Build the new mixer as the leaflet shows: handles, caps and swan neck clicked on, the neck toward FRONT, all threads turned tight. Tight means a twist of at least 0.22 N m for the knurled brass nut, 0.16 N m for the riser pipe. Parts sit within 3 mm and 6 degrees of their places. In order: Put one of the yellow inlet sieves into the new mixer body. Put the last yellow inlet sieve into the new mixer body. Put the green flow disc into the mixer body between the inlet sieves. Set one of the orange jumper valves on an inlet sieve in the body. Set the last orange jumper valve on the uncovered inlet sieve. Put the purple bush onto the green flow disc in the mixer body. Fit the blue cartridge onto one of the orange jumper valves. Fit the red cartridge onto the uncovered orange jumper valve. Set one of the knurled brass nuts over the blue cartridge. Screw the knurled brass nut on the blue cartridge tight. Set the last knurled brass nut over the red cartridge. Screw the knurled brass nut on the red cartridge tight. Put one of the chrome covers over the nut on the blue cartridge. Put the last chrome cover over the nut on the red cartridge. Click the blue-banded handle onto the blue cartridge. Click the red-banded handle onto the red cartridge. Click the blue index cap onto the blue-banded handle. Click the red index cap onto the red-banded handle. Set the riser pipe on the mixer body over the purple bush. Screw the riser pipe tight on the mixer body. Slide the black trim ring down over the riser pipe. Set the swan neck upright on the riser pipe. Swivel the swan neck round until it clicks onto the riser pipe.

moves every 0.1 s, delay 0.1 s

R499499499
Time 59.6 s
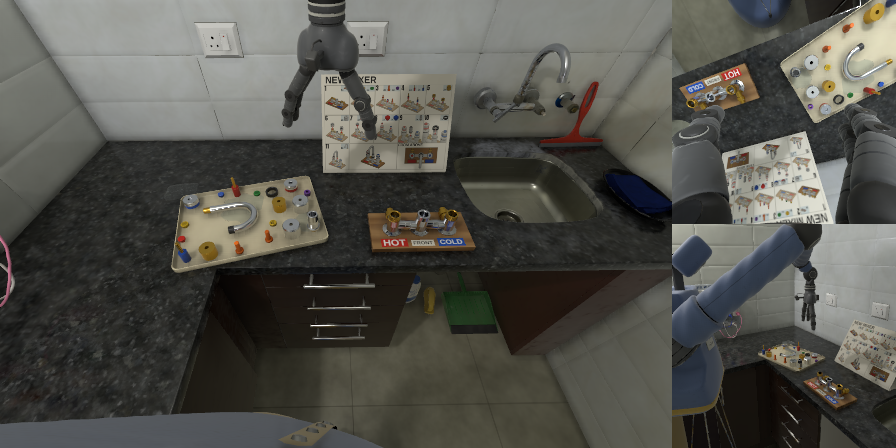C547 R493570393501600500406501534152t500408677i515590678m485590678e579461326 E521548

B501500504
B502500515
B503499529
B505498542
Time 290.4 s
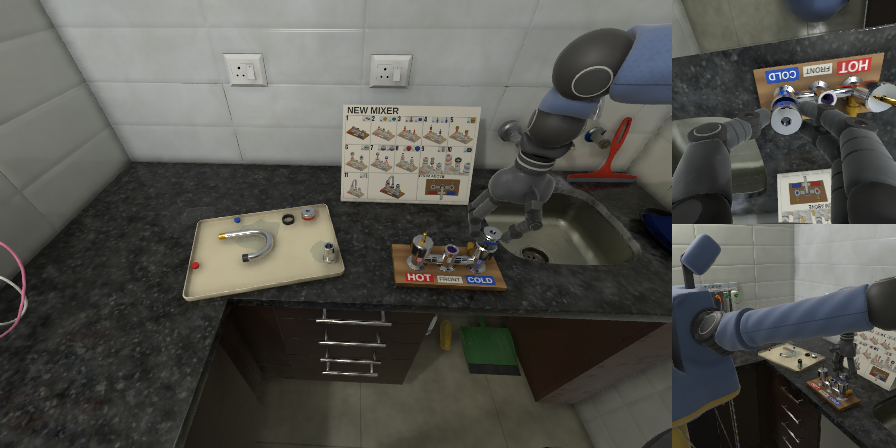C543 R588613369499600500402499522036t500470675i515529678m485530678e673508307 E494544

Rt500494501i500506500m500505500
Rt500496501m500503500
R499496499i500502500e501498497
R499490499
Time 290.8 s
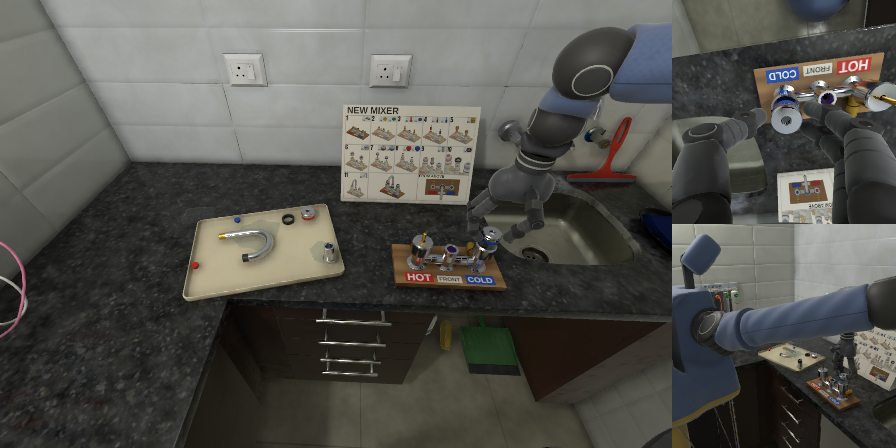C543 R588613369499600500402499522046t500465676i515534678m485534678e673507306 E494544

R497482499t500499500
R494475500500499500500
R487475504
R476484510500498500500
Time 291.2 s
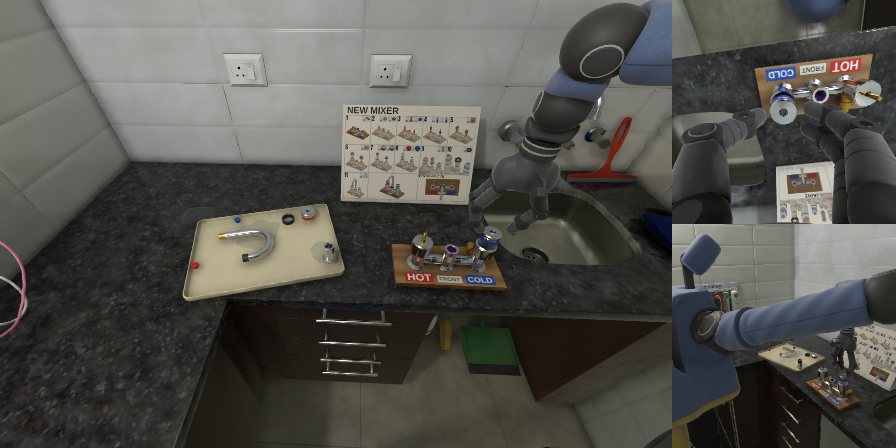C543 R585604370499600501402499521047t500465676i515534678m485534678e671503307 E494544

R463496515499496500500e474480530
R453505520499495500500e465479540
R446509523500494500500e460484545
R443511524501494500500e458489546
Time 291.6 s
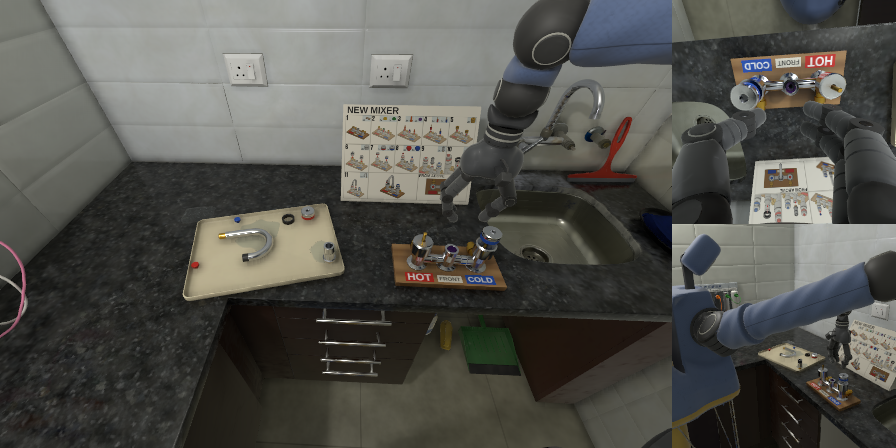C543 R567605378500600499401500514047t500464676i515534678m485534678e656492324 E494544

R442512523501494501500e455493546
R441512524501494501500e454495544
R442512524501494501500e452499542
R442512524501494501500e452502539
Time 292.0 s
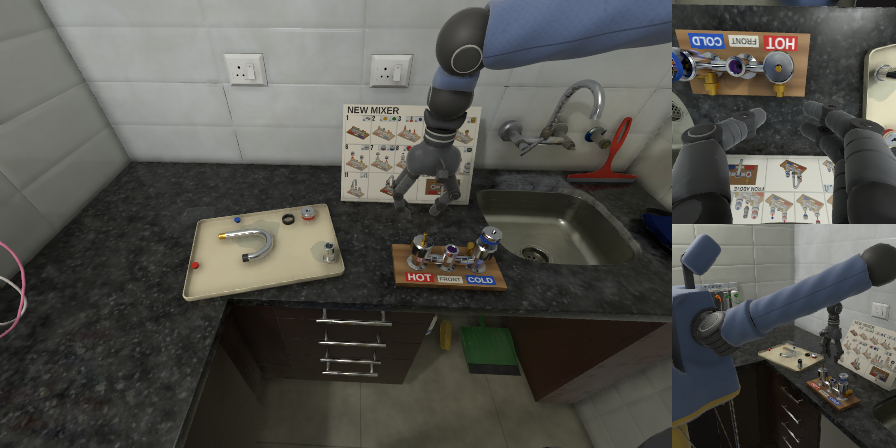C543 R545610387500600499400500506047t500464676i515534678m485534678e639489339 E494544

R442512524501494501500e450504537
R441512524501493501500e448506535
R441511525501493501500e447507532
R442512525501494501500e447509530
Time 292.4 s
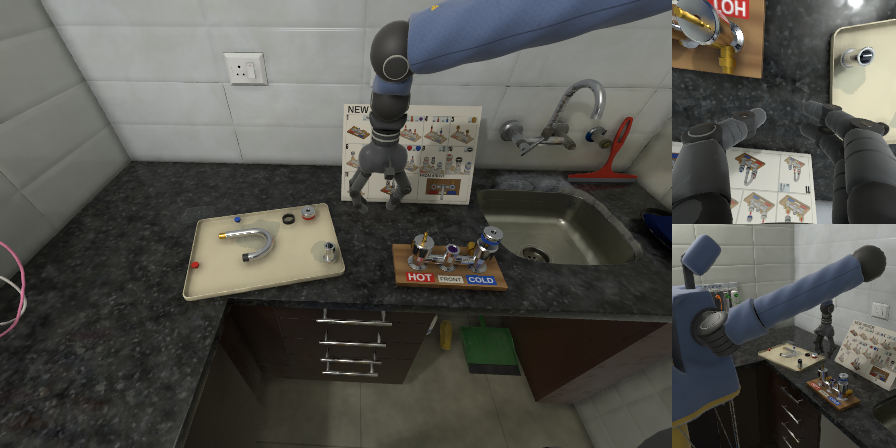C543 R517616399500600499400500495047t500464676i515534678m485534678e609489358 E494544

R442512524501494501500e446511528
R442512524501494501500e445512525
R443511525501494500500e445512521
R445511524501494500500e446514518
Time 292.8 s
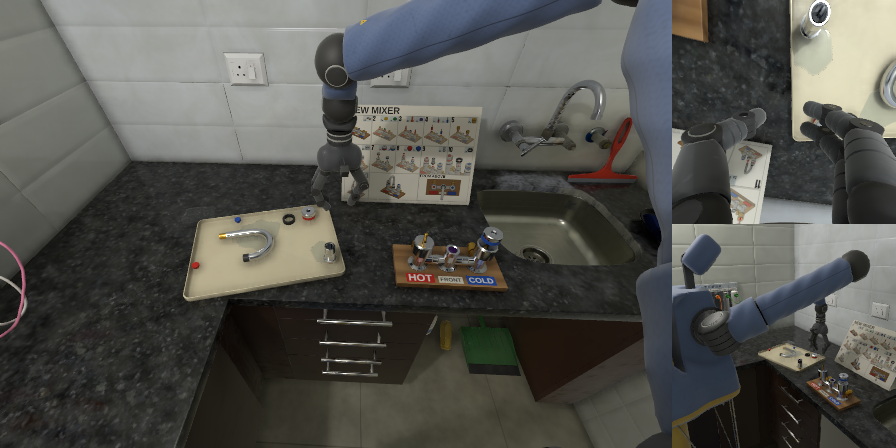C543 R493622409500600499401500486047t500464676i515534678m485534678e584493369 E494544

R452512520501495501500e452515515
R464514515502496501500
R478514510
R490514504501499500500
